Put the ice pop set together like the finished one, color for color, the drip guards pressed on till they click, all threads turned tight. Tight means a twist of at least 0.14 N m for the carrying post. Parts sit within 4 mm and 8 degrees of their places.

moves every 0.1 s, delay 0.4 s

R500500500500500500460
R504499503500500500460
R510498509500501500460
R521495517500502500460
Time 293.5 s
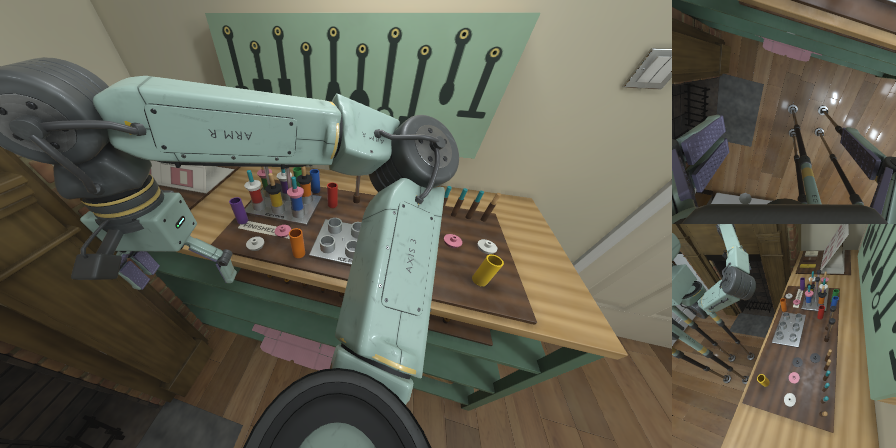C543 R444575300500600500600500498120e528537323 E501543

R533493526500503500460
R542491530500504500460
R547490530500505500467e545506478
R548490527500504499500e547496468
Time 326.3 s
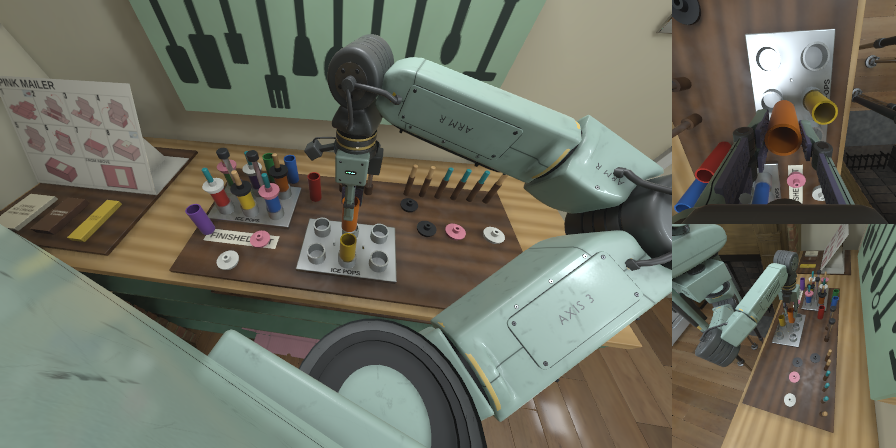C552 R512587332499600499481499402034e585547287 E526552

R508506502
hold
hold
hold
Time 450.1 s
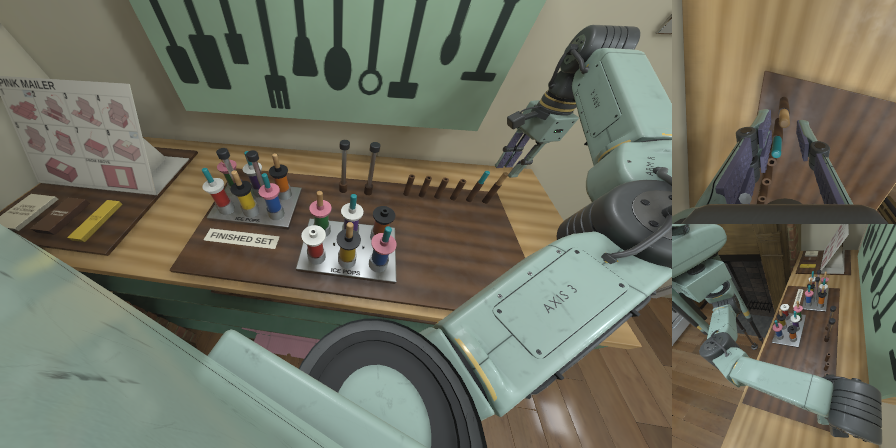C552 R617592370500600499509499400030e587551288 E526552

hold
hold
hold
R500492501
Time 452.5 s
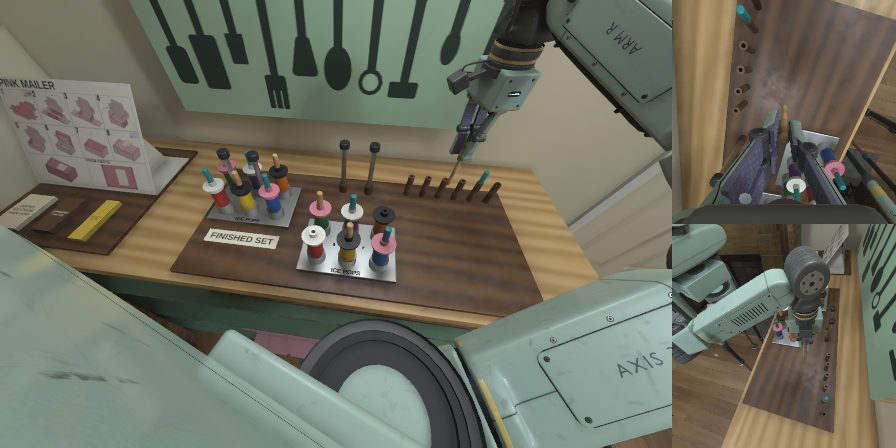C552 R565565349501600500509500400011e588536268 E526552

R452505480
R464508485e495492501
R478509491
R490506496
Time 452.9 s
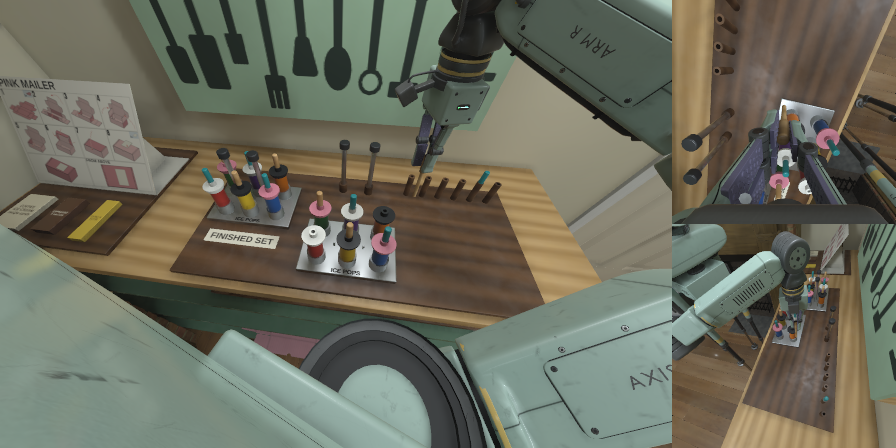C552 R543565340501600500509500400011e587532266 E526552

hold
hold
R500500500
R500501500
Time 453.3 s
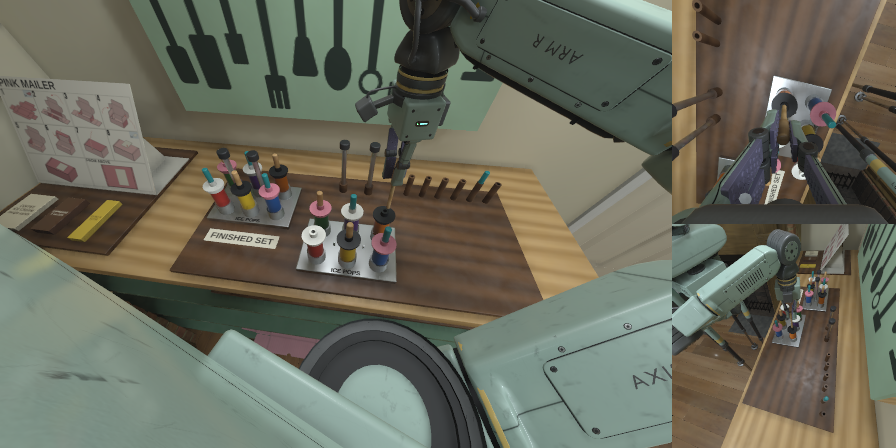C552 R530568334501600500509500400011e585529266 E526552

R500504500
R500507501
R500513501
R500520500
R500531499
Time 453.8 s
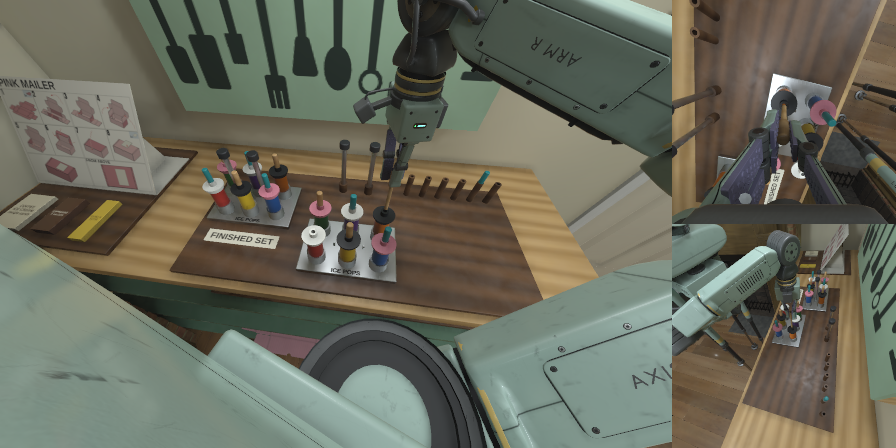C552 R530568334500600500509500400011e585529266 E526552

R501539499
R501534500
R501523500
R500511500
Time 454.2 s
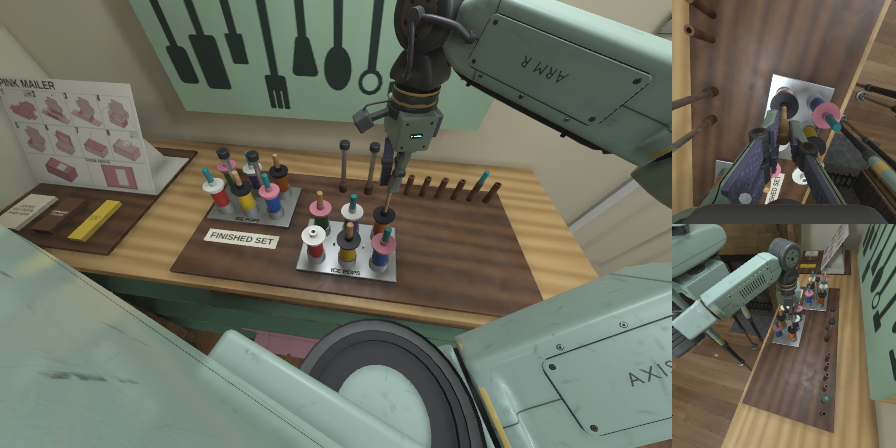C552 R530574334500600500509500400011e586531267 E526552

R500505500500500500515
R500504500
R500503500
hold
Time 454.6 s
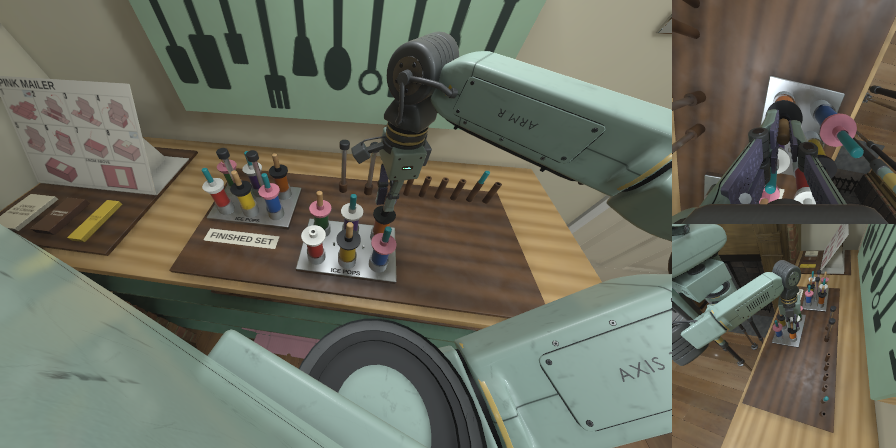C552 R530587334500600500509500400011e589537267 E526552

hold
hold
hold
hold
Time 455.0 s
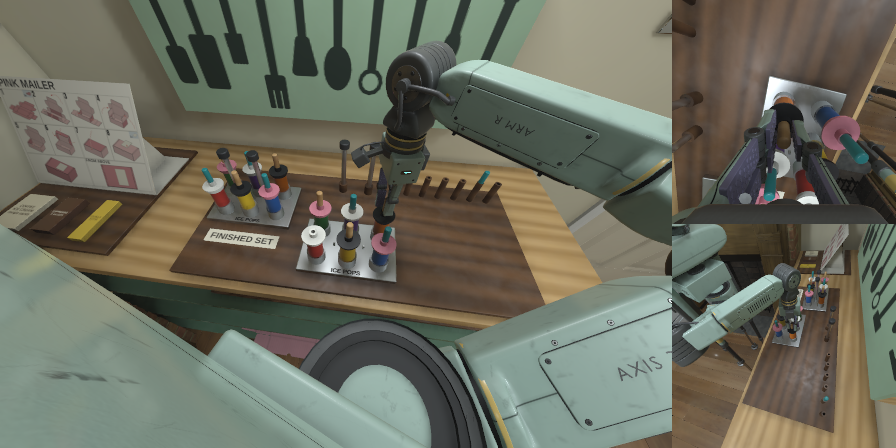C552 R530589334500600500509500400022e589538267 E526552

hold
R500491500
R500482500500500500504
R501472500
R504468502
R514477507
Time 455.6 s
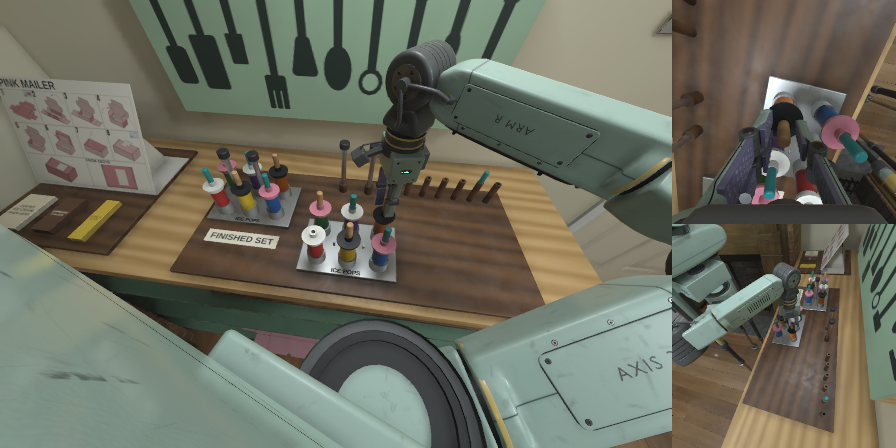C552 R530588334500600500509500400026e589537267 E526552

R526488514
R539499520
R547505523
R551508525e505511500
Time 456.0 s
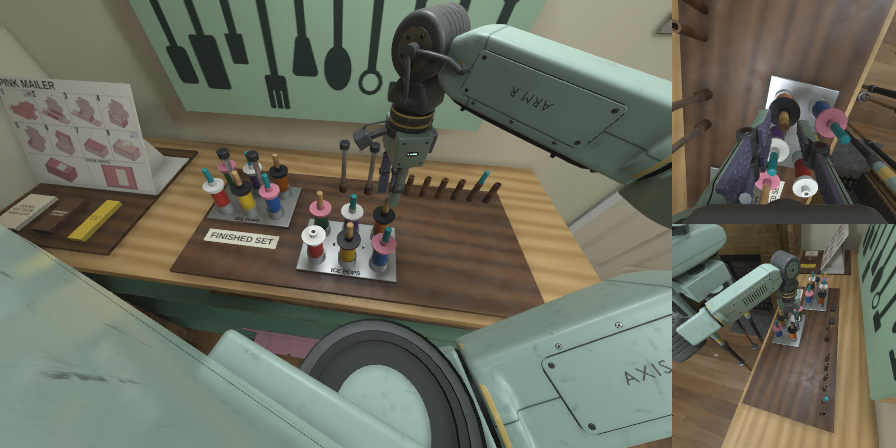C552 R531578334500600500509500400030e588534266 E526552

R551508526
R552508526
R552508526
R553508526
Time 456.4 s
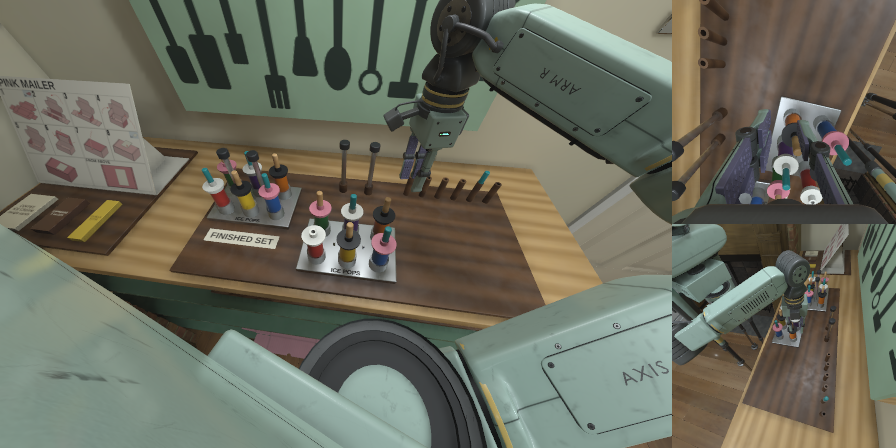C552 R545576342500600500509500400030e589537266 E526552

R553508527
R552508527
R551508526
R551508526
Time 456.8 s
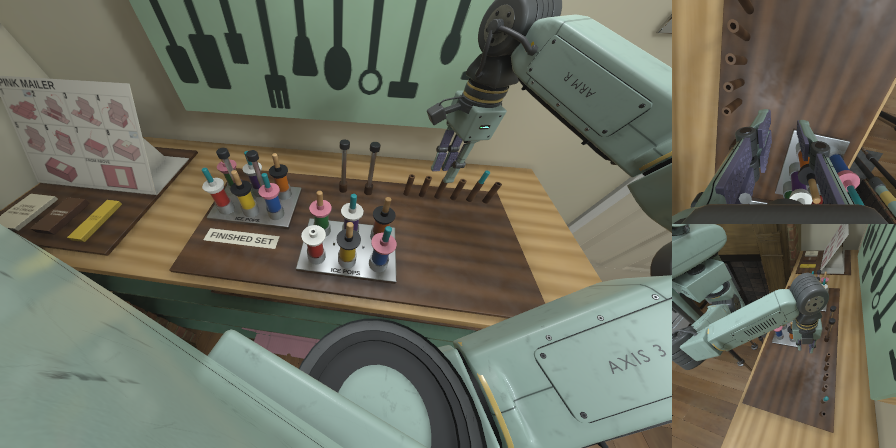C552 R567579352500600499509499400030e590541269 E526552

R547508524
R536508519
R524507513
R511504506
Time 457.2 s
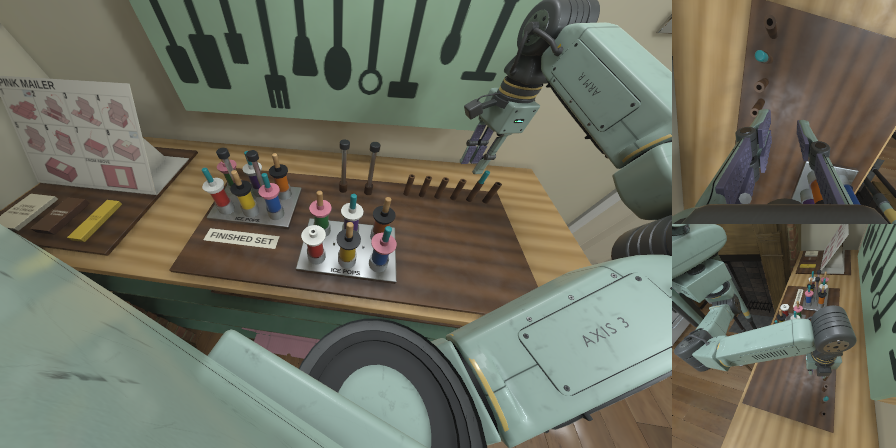C552 R589582363499600499509499400030e589545277 E526552

R504501502
hold
hold
R500506501
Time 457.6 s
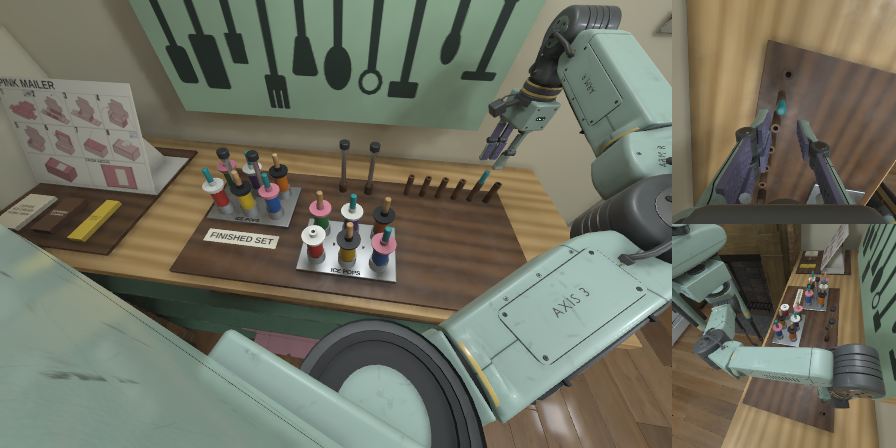C552 R604585371499600499509499400030e586548286 E526552

R500513501
R500524500
R500530500
R500527500
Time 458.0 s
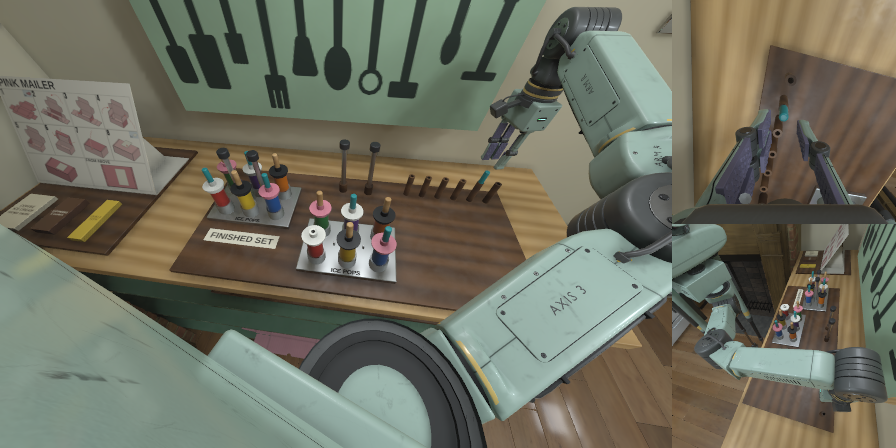C552 R605585371500600500509500400030e586548286 E526552

R500519501500500500470
R500509500
R500504500
hold
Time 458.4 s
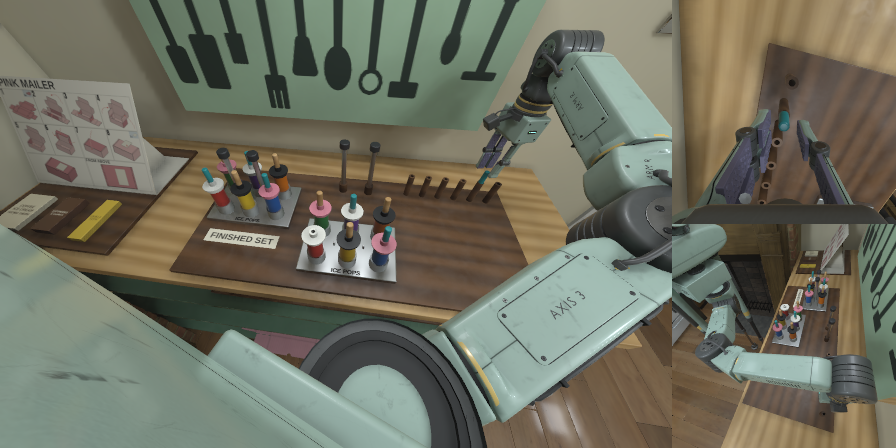C552 R605594371500600500509500400030e588552285 E526552

hold
hold
hold
hold
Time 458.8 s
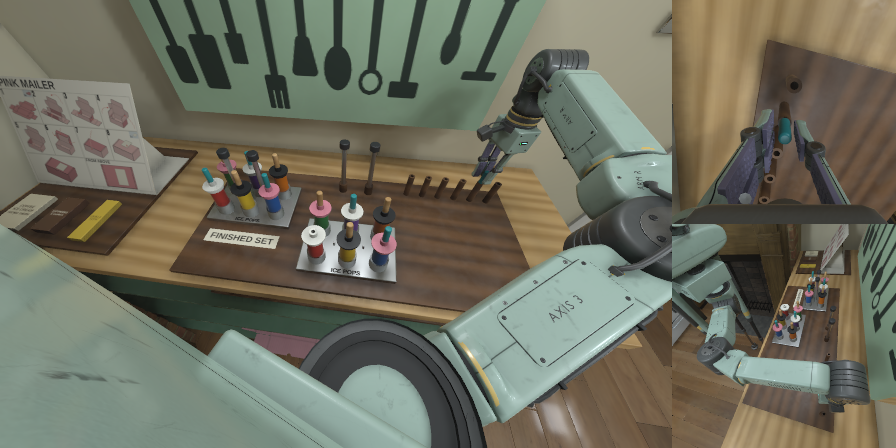C552 R605599372500600500509500400019e589554284 E526552

R500491500
R500480500
R500464500
R500452500
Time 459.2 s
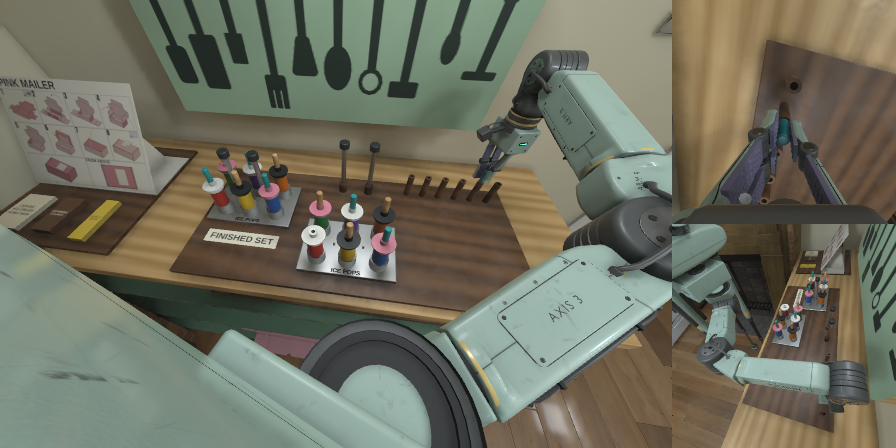C552 R605599371500600499509499400012e589555284 E526552

R498447500
R495452499
R482464496
R468474493
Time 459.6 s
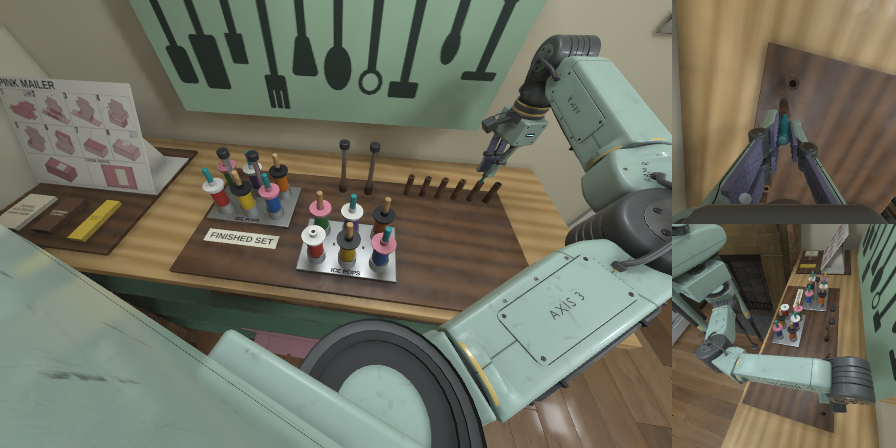C552 R605592371500600500509500400011e587551285 E526552

R455486489
R447494487
R443499486
R442499487
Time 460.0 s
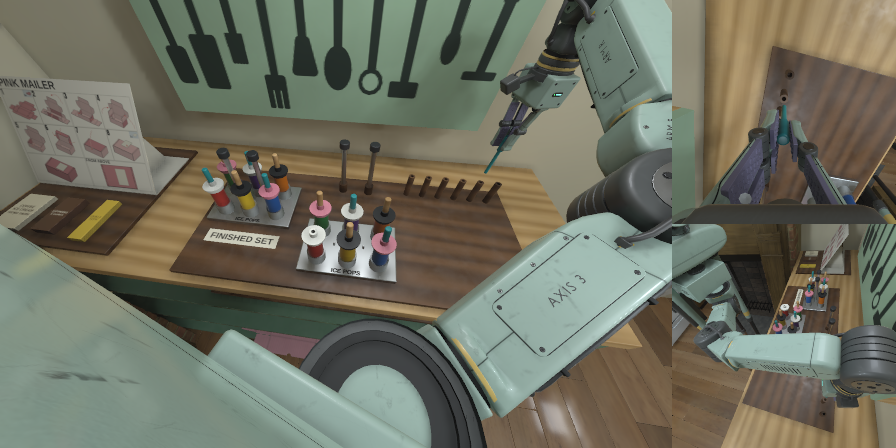C552 R602572371500600500509500400011e582541288 E526552

R443499487
R443499486
R443499486
R442499486
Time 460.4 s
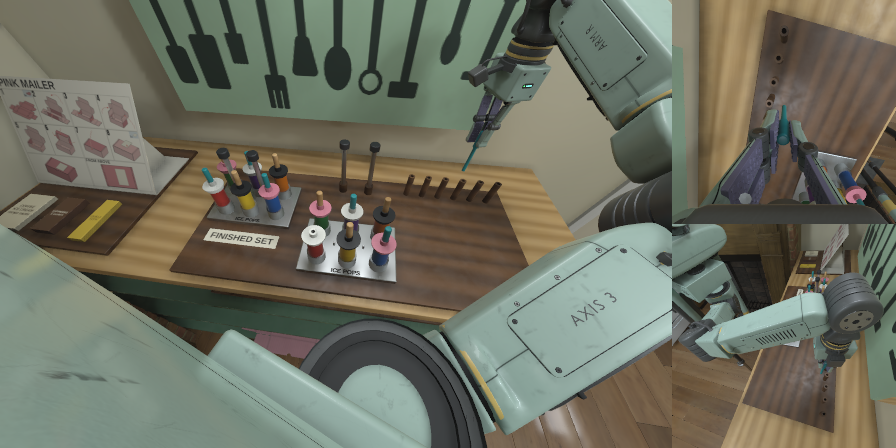C552 R581568366502600500509500400011e584538281 E526552

R442499487
R443499487
R442499487e489487508
R443499487e489494515
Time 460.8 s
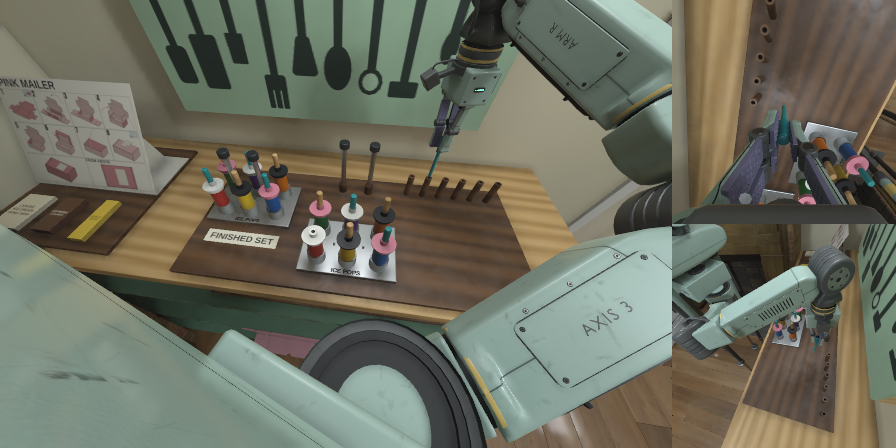C552 R558568360501600500509500400011e584535279 E526552

R442498486e489502522
R443499484
R448499479e489500519
R451498470e491503517
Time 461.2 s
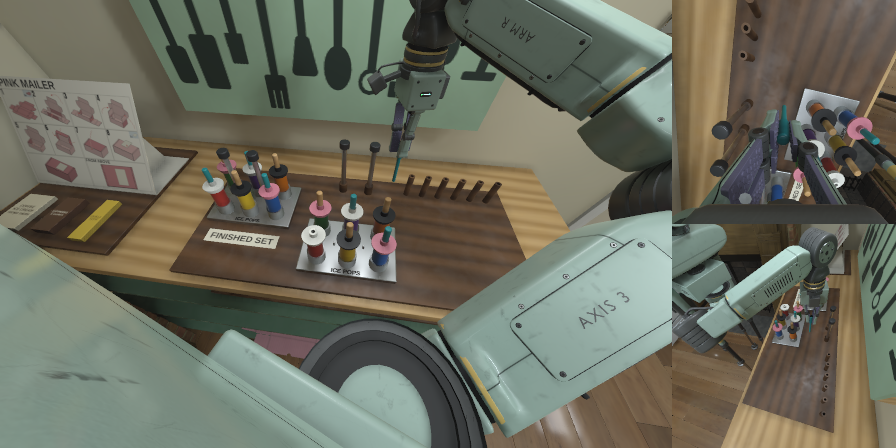C552 R534567355501600500509500400011e580531282 E526552

R459498462e495500507
R468499455
R472499451e501499499
R476501453e500505506
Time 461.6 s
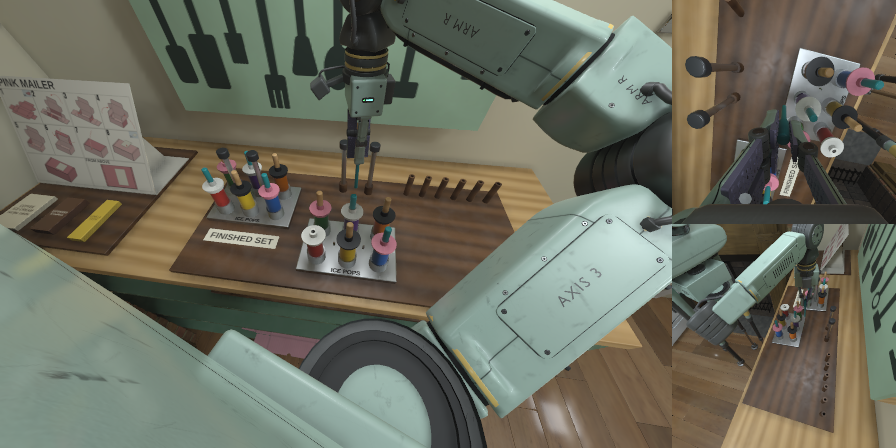C552 R511567348501600500509500400011e575530290 E526552

R483506466e500505506
R490509480
R495506490
hold
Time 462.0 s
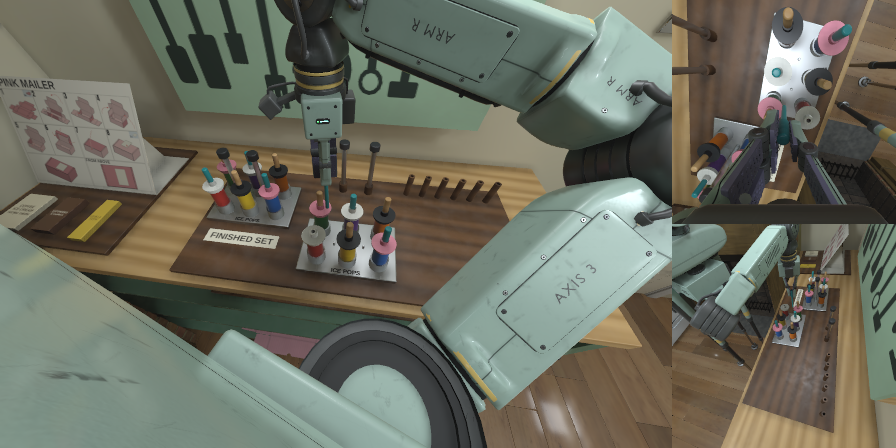C552 R495566330501600501509501400011e573529292 E526552

hold
hold
R500503501
R499507501
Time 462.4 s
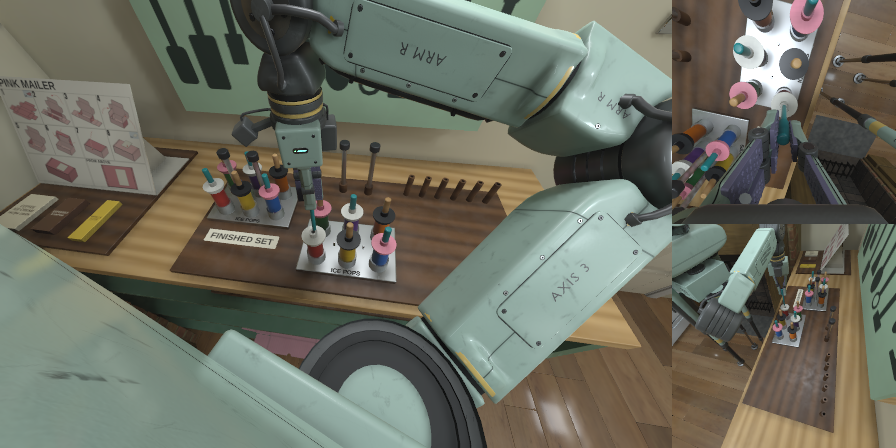C552 R490569319501600500509500400011e573530293 E526552

R499514500
R500520500
R501531500
R501539500
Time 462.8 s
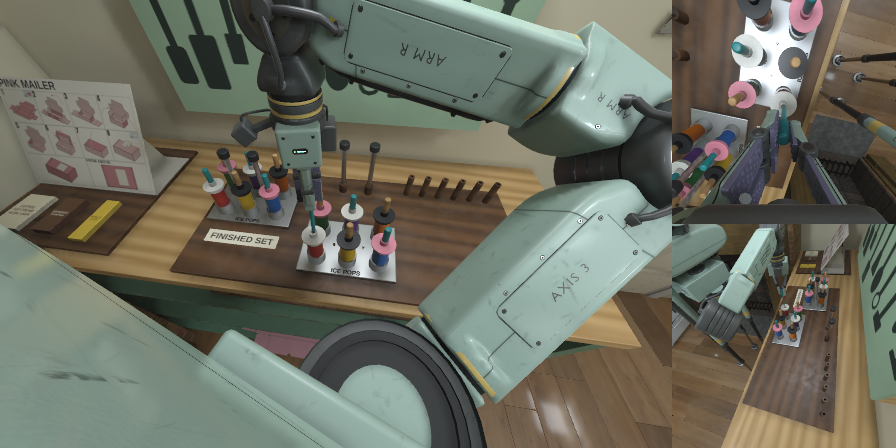C552 R490569319500600500509500400011e573530293 E526552

R500534500
R500522500
R500511499
R500505500500500501515
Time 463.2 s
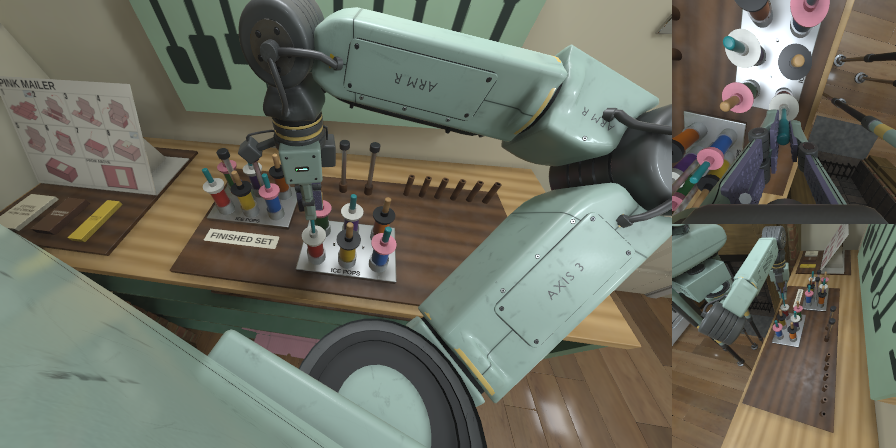C552 R490577320500600500509500400011e574534294 E526552

R500503500500500500500
R501502500
hold
hold
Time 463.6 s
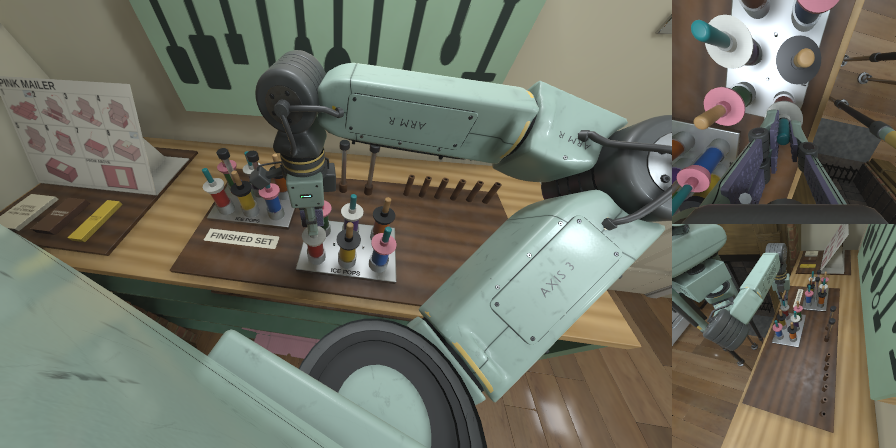C552 R490588320500600500509500400011e576537295 E526552

hold
hold
hold
hold
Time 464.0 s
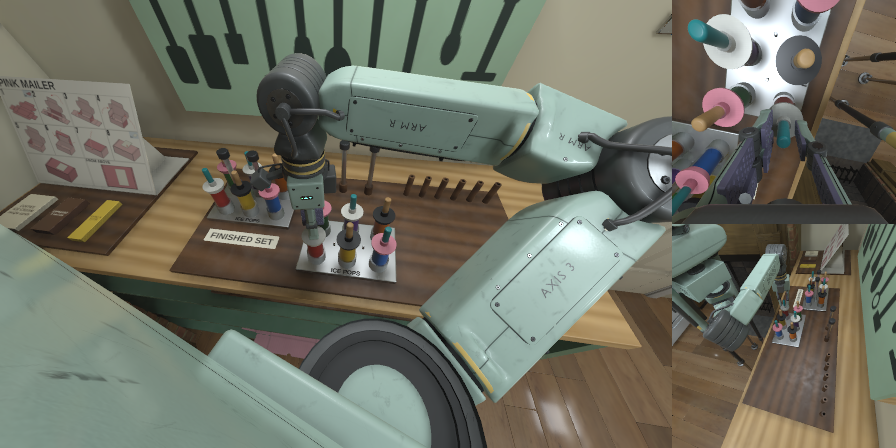C552 R490588319500600500509500400026e576538295 E526552

R500491500
R500481501500499500520
R502468508500497500500
R505462518500494500500
R509464532500489500500
R512474544500485500500
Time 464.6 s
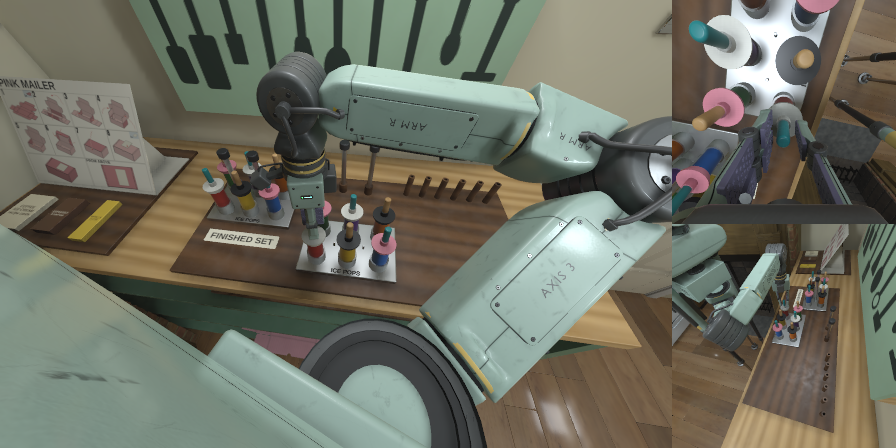C552 R490587319500600500509500400026e576537295 E526552

R514486552500482500500
R515493555500481500500
R516497556500480499500
R516497557501480499500e486502516
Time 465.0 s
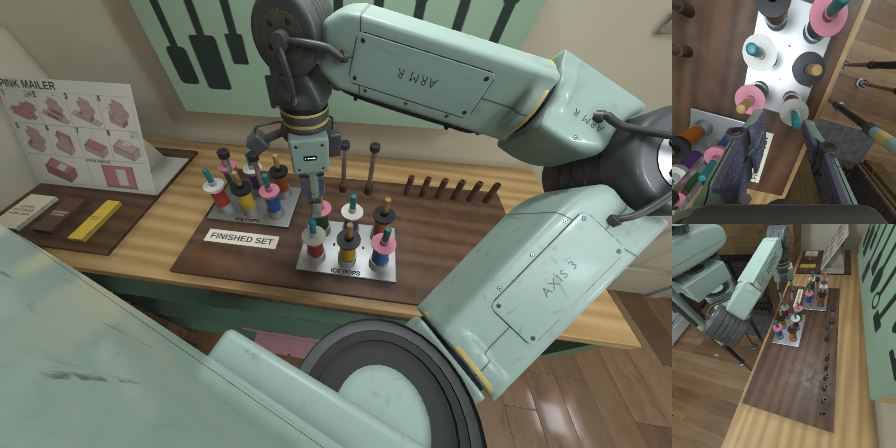C552 R492573327500600500517500402047e574535296 E526552

R515498556501481500500e485494511
R516497556501481500500
R516499556502480499500
R514503552502482499500
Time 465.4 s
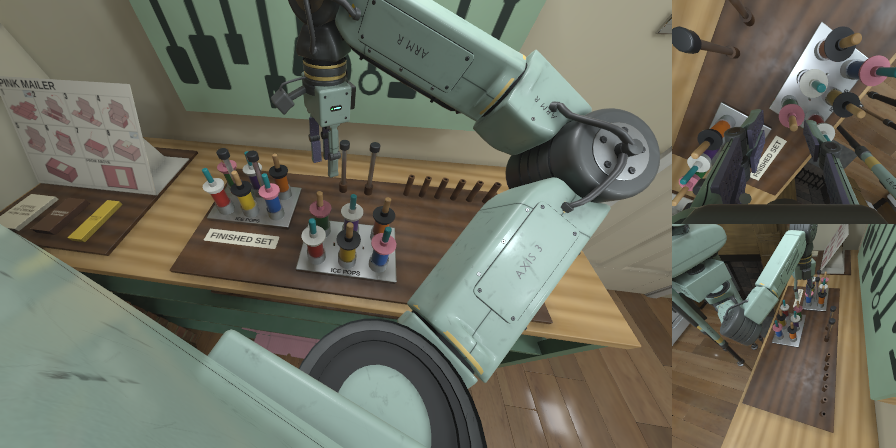C552 R498568349500600499543499410046e570540305 E526552

R510507538501487499500
R506510522501492500500
R503508510
hold
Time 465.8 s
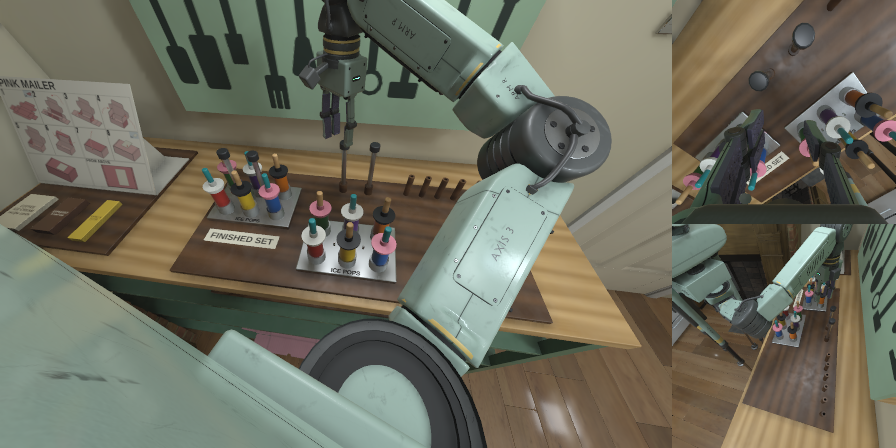C552 R505567371500600499566499425046e562540311 E526552

hold
hold
R500506500
R500515500
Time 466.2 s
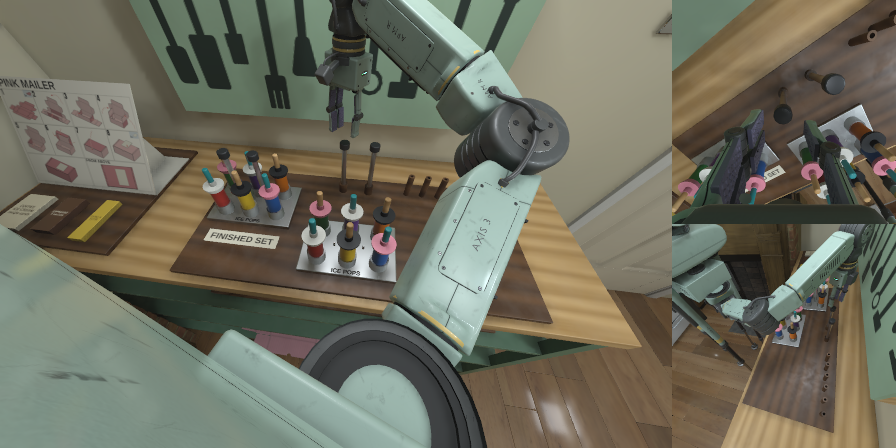C552 R508570382499600499575500434046e558543316 E526552

R499528500e508504496
R499535500e509503494
R500531499
R500521500500499500460
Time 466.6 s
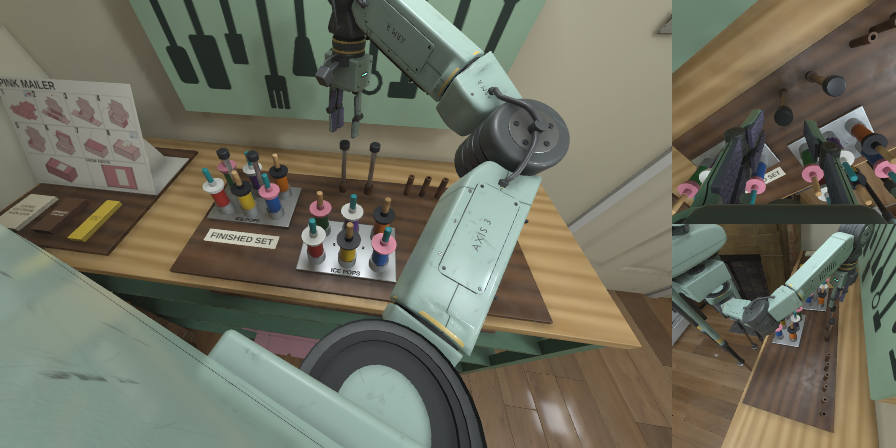C552 R508571383500600500575500434046e559543316 E526552

R500511500500500500460
R499505500500500500460
R500500500500500500460
R500500500500500500465
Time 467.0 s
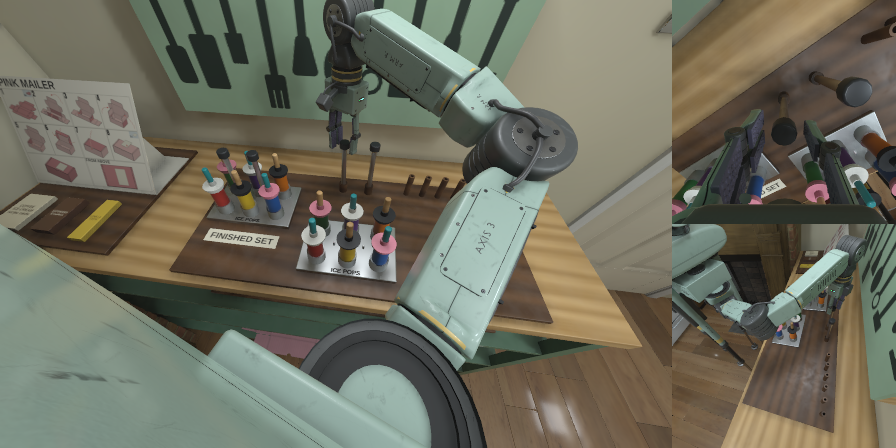C552 R508583382500600500575500434046e562545314 E526552

hold
hold
hold
hold
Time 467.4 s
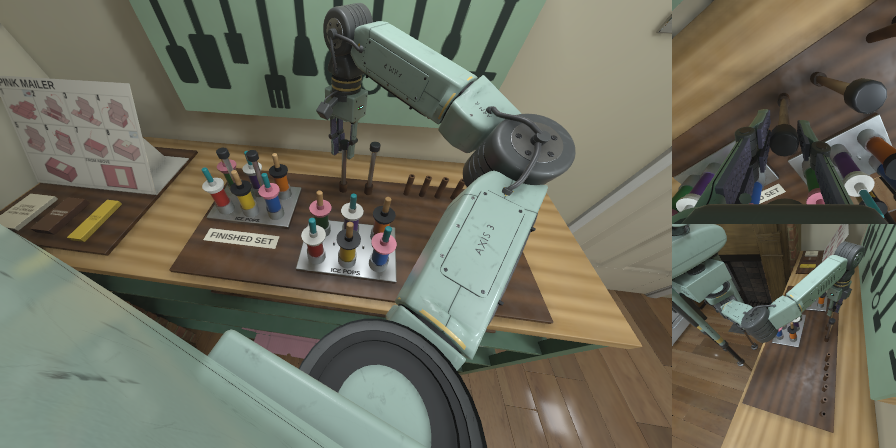C552 R508586383500600500575500434027e562547314 E526552

R500491500
R500481500
R500466500
R500457497500499500500
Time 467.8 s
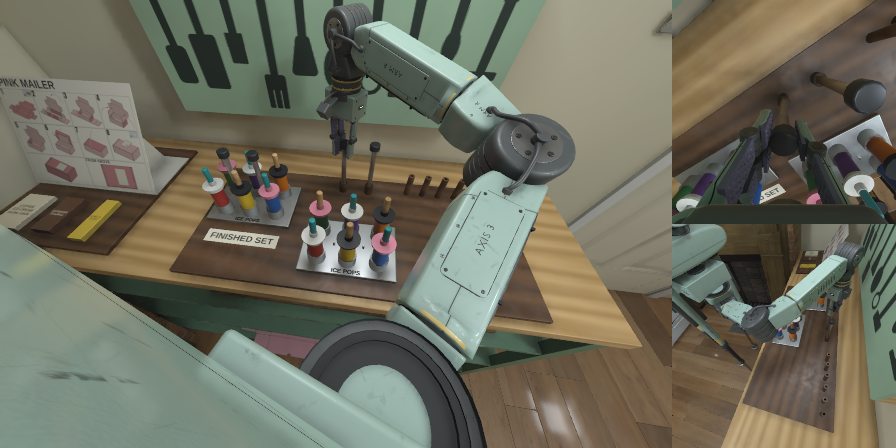C552 R508586383500600500575500434025e562547314 E526552

R498455486500495500500
R496462473500490500500
R495472459500486500500
R495478450500483500500
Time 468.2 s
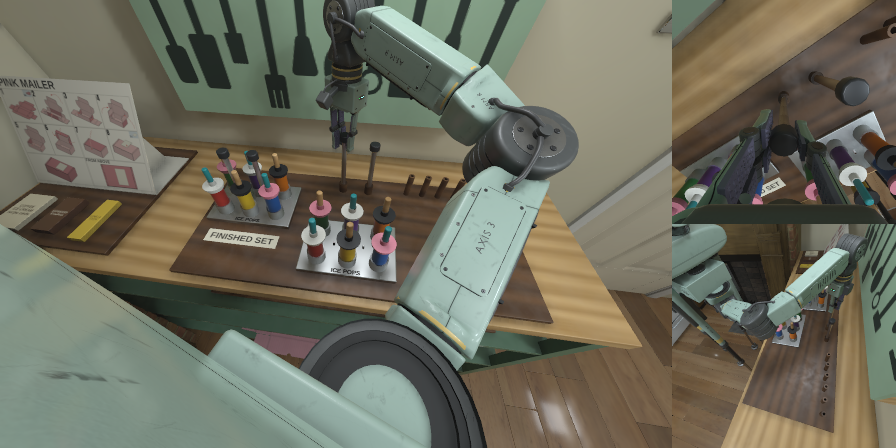C552 R508579382500600500575500434025e561543314 E526552

R494482445499481500500
R493484444499480500500
R493485446499481500500
R493486446499481500500
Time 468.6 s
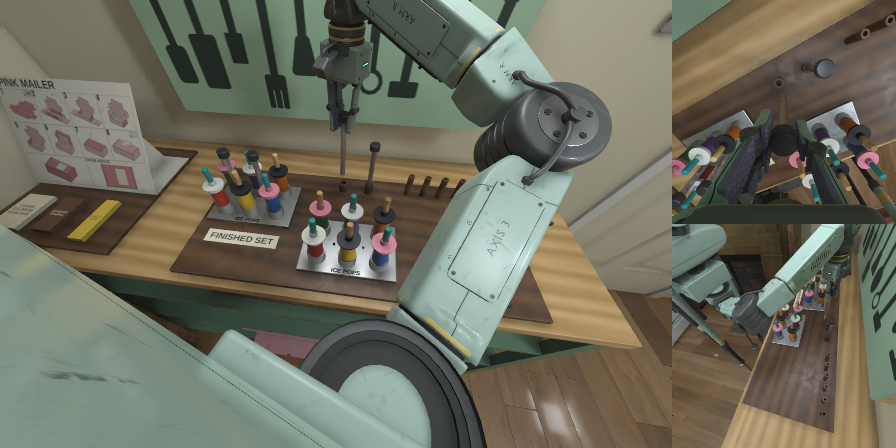C552 R506563372500600500583500444025e562536310 E526552

R495492451498483500500
R495502458498485500500e511503490
R497518472499490500500e512500485
R498533486499495500500e513503486
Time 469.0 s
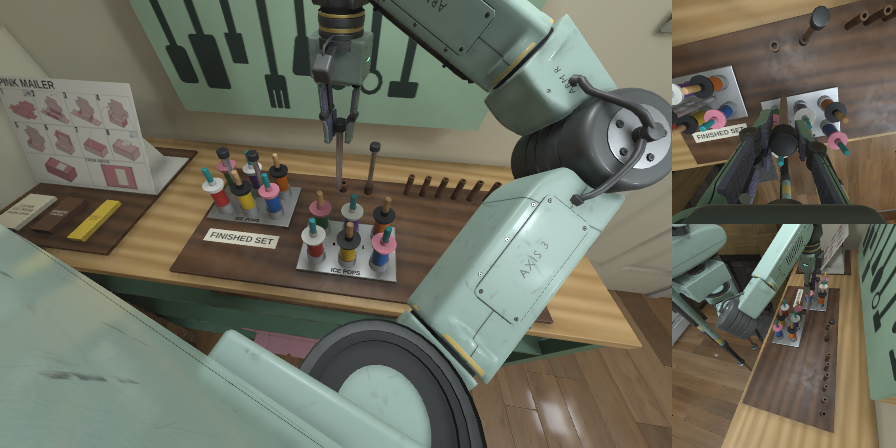C552 R503556349500600501595501469025e569534301 E526552

R500545495e513514493
R500550499e513522499
R500541500
R500525500
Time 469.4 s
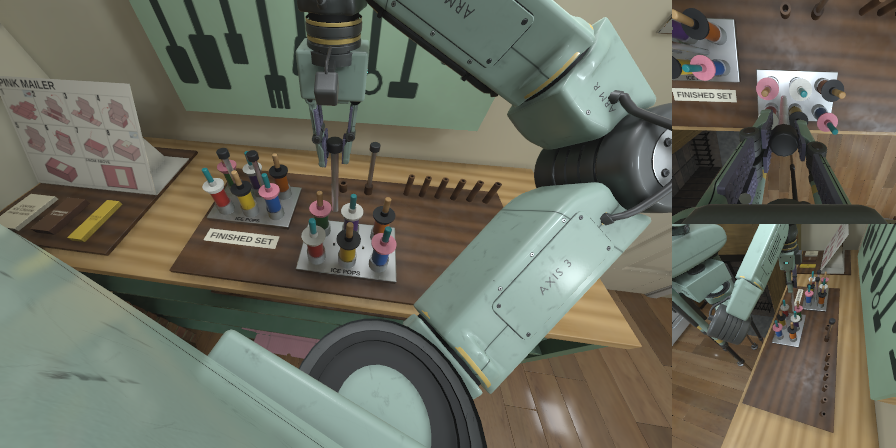C552 R501556332500600501599500490025e574535296 E526552

R500511500
R500504500
R500500500
hold
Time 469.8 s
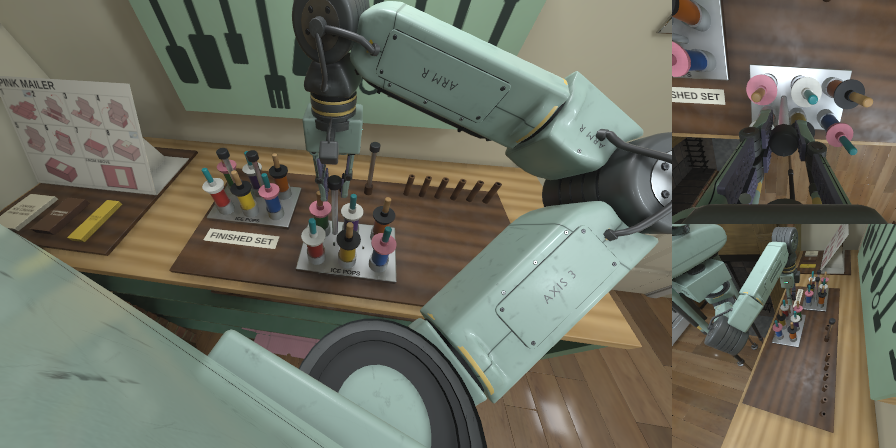C552 R501575331500600499600500491025e579542294 E526552

hold
R500500497
R499500493
R499500491
R499500492
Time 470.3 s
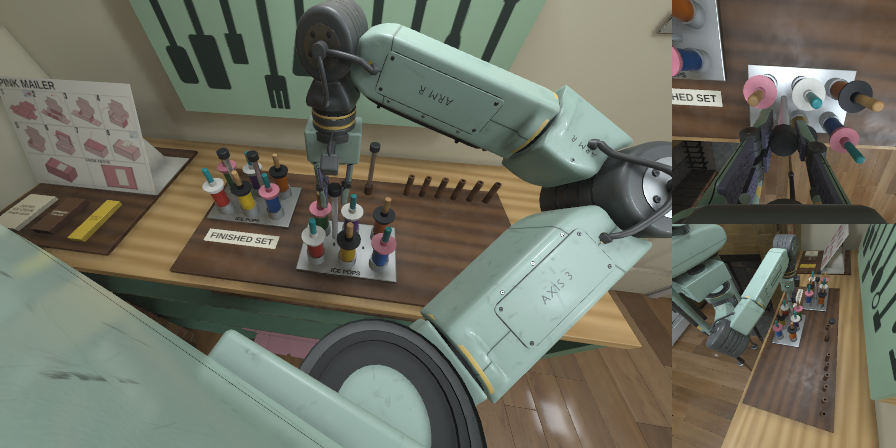C552 R501578331500600500600500491025e579543295 E526552

hold
hold
hold
R500500499
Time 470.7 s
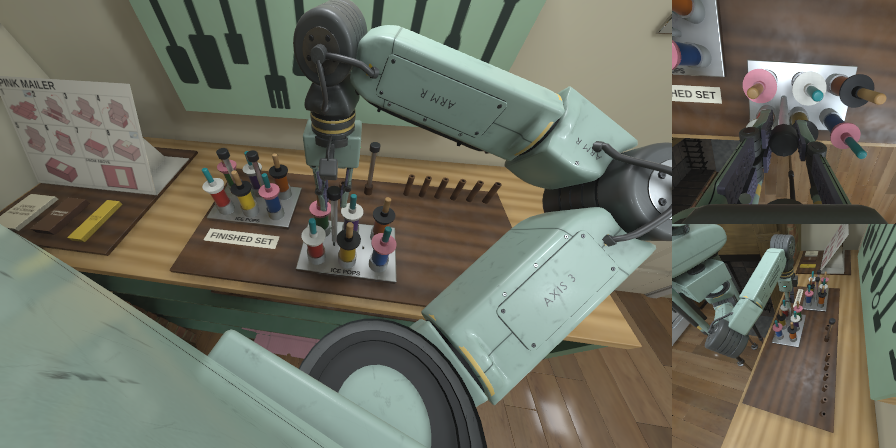C552 R501578328500600500600500491025e580543294 E526552

R499501499
R499503500
R499506500
R500507500
R500507500
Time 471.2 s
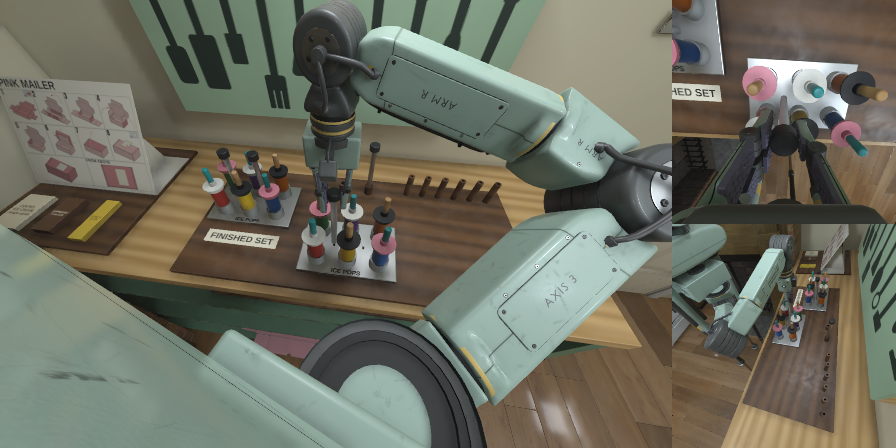C552 R501578328500600500600500491025e580543293 E526552

hold
R500502500
hold
hold
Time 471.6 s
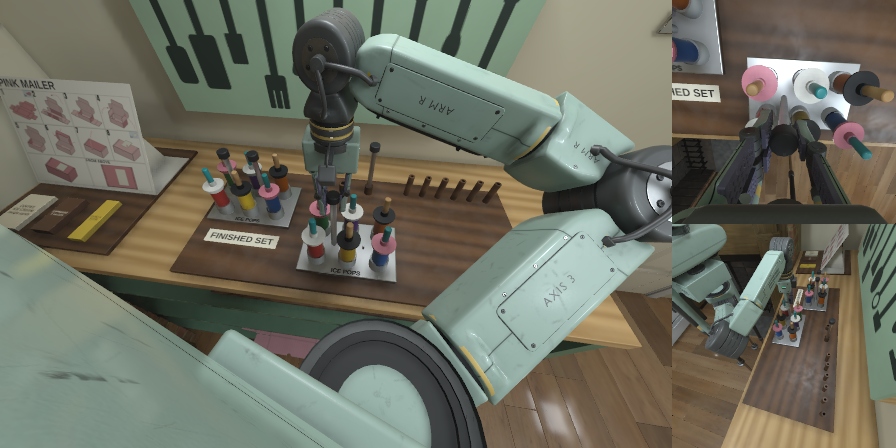C552 R500581328500600500600500491025e580544294 E526552

R500500500500507500500
R501500501500518500500
R501500501500535500500
R501500501500548500500
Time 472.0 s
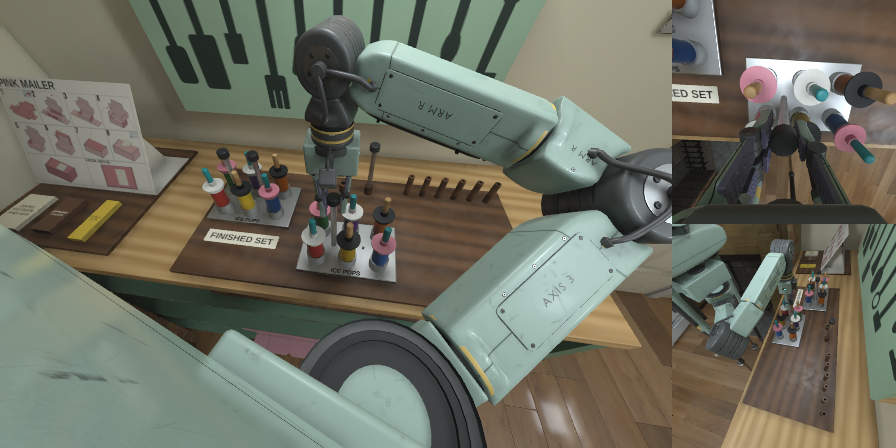C552 R501582328500600500600500491025e580545294 E526552

R501500501500556500500e498481487
R501500501500558499500e499494496
R501500501500558499500e500500500
R502500501500558499500e500499499
